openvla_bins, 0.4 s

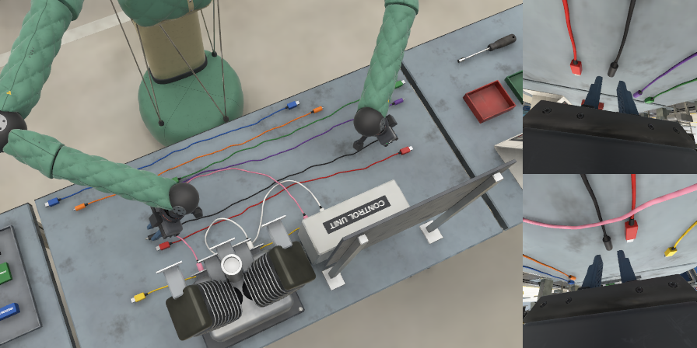R -322 173 1503, -53 51 68, 42 85 -31, 27. L 417 -138 1625, 51 6 86, -42 -85 31, 27. Base. Camera 2401, 1 -35 -94

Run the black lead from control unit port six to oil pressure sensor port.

127 129 129 128 128 128 64 126 128 128 128 128 128 64 128 128 128
